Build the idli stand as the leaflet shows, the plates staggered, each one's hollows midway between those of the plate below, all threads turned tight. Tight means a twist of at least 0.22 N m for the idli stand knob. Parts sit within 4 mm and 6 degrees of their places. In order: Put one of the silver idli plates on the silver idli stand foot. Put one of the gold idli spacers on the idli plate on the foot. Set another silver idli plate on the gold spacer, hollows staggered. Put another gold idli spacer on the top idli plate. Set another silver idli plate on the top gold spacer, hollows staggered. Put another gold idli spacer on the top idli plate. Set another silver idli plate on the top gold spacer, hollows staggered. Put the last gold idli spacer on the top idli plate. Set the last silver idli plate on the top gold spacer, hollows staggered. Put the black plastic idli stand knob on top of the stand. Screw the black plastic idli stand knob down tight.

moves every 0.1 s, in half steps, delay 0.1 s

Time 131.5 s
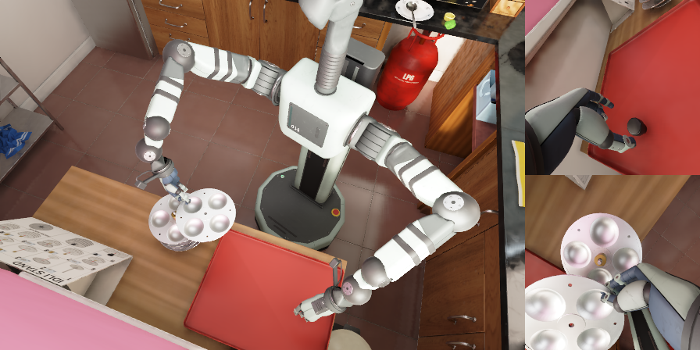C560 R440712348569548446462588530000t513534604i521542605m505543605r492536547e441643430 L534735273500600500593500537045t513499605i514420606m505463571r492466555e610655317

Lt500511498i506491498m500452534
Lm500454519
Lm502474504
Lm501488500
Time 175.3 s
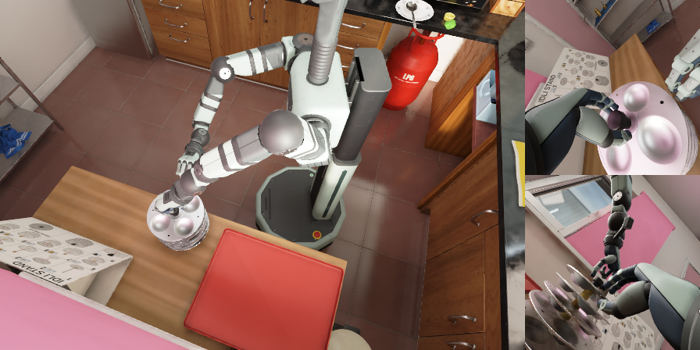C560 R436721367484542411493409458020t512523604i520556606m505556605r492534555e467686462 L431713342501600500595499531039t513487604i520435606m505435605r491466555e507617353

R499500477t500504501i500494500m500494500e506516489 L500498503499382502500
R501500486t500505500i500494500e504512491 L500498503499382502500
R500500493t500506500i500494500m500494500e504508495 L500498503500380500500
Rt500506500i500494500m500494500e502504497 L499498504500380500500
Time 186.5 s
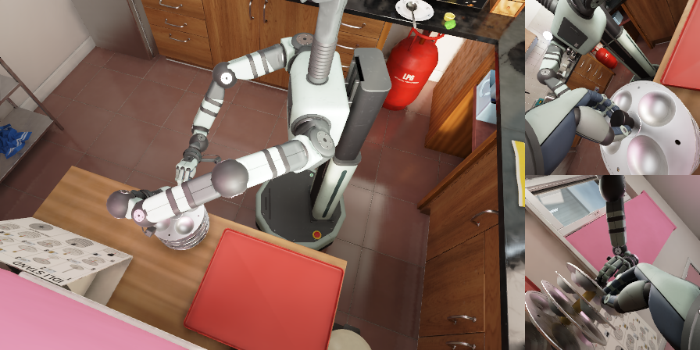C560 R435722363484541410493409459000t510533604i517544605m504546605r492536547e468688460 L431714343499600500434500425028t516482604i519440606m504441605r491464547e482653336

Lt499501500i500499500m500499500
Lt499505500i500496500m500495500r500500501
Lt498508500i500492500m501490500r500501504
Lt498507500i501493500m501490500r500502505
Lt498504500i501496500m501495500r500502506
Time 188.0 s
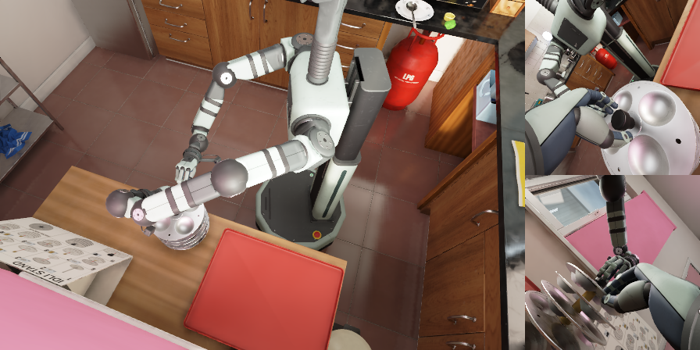C560 R435721363484541410493409459000t510533604i517544605m504546605r492536547e467688460 L431713343500600500433500426044t513489604i520432606m505432605r491466555e482653336

L501500498500460500500t500499500i500501500m500501500
L503498502500424500500t500495500i500503500m500503500
L505496504500408500500t499502500i500499500m500500501
L503496502500406500500i500501500
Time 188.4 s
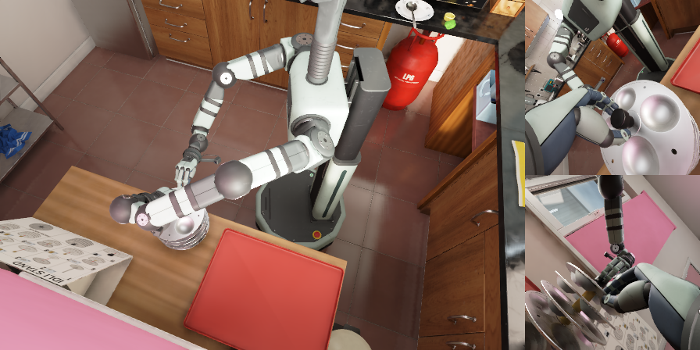C560 R435721363484541410493409459000t510533604i517544605m504546605r492536547e467688460 L430713342500600500466500406036t513485604i520435605m505435605r491466555e489646332

L502498504500406500500i500499500m500499500e561444488
L502500504500406500500t500501500
L503500502499406502500
L502498501499406502500
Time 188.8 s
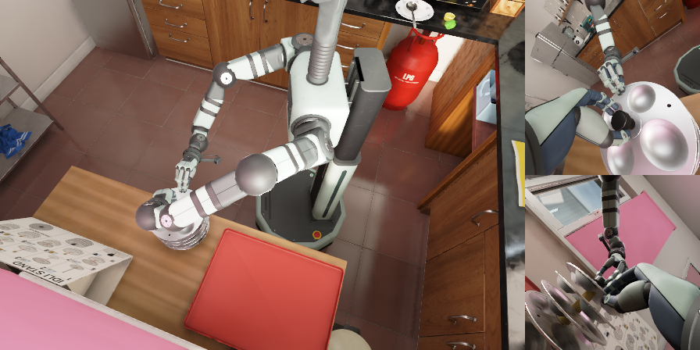C560 R435722363484541410493409459000t510533604i517544605m504546605r492536547e467688460 L431713343500600500527500404039t512486604i520435605m505435605r491466555e499637330

L500498503498406499500
L500498503498412499500
L502498501499446502500
L502498501499480502500
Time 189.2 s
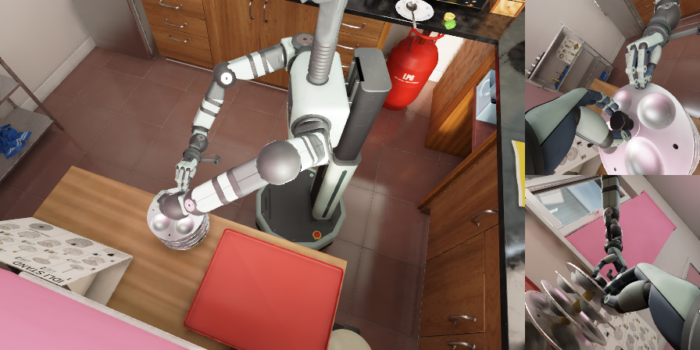C560 R435721363484541410493409459000t510533604i517544605m504546605r492536547e467688460 L431713342501600500583500444039t512486604i520435605m505435605r491466555e510627332

hold
hold
hold
hold
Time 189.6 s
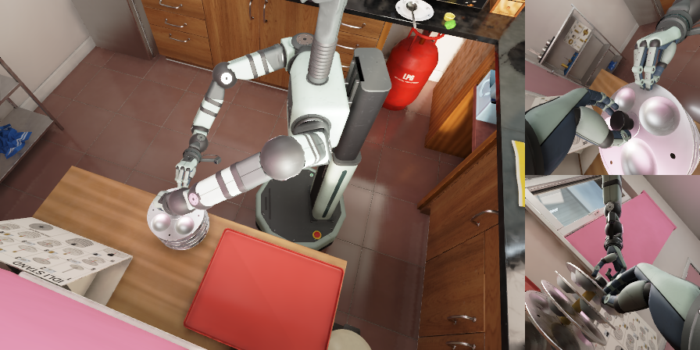C560 R435722363484541410493409459000t510533604i517544605m504546605r492536547e467688460 L431713342500600500588500452039t512486604i520435605m505435605r491466555e511626333

hold
L500498503
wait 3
L503498500t500497500i500504500m500503500
L502498497500502500500t500495500i500505500m500505500
Li500505500
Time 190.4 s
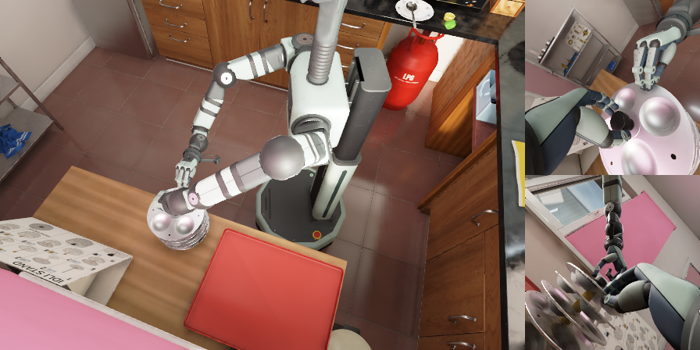C560 R435722363484541410493409459000t510533604i517544605m504546605r492536547e467688460 L431713342500600500587500451036t513485604i520437605m505436605r491466555e511626333

L503500500500502500500t500496500i500505500m500505500
Lt500497500i500505500m500505500
L502500501500502500500t500501500i500501500m500505500
L502500501500518500500t500495499i500503499m500502499
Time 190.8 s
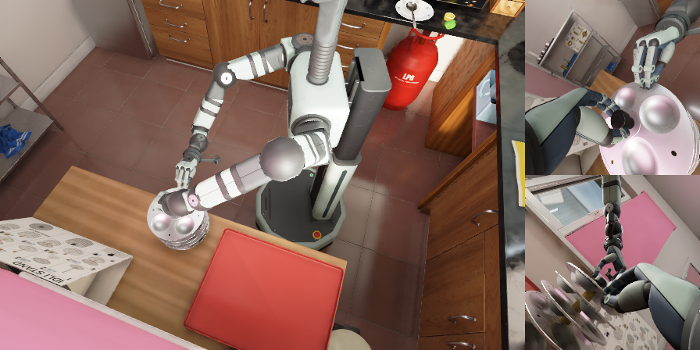C560 R435722363484541410493409459000t510533604i517544605m504546605r492536547e467688460 L431713342500600500587500450028t513482604i520441606m505441605r491466555e511626332

L503502502500538500500t501483496i499509498m500507497r500500498
L504504501500548500500t503472491i498514496m500512495
L503504502500552500500t502472490i498515495m500512495r500500497
L503504502500552500500t500471489i498517495m500513495
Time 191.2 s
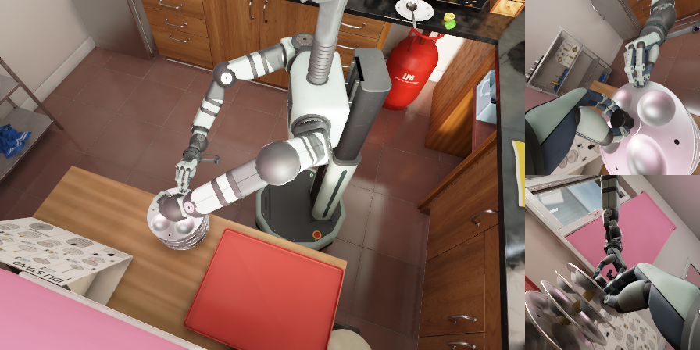C560 R435721363484541410493409459000t510533604i517544605m504546605r492536547e467688460 L431713342500600500573500432025t515480604i520441605m505443605r491466554e508629331

L505504504500552500500t498471489r500500498
L506504505501552498500t495472489i498518494r500500498
L508504503501552498500t494472489r500500498
L508504503501540498500
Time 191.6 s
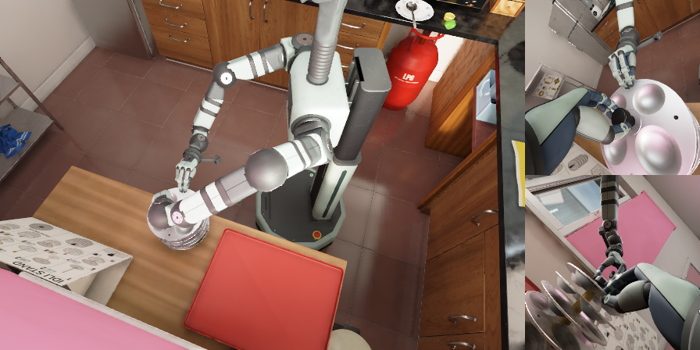C560 R435722363484541410493409459000t510533604i517544605m504546605r492536547e467688460 L430714342499600500538500408024t521479604i519440605m504444605r491466551e501636330

L508504503501526498500t491472489r500499498
L509504502500520497500
L509504502498520499500t489472489r500499498
L506504502498518499500
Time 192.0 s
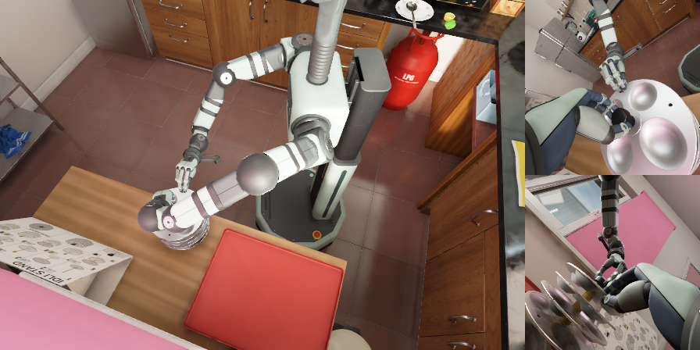C560 R435722363484541410493409459000t510533604i517544605m504546605r492536547e467688460 L430714342499600500522500402024t520479604i519440605m504444605r491466549e498638330

L507504500500518497500
Lt489472489r500499499
hold
hold
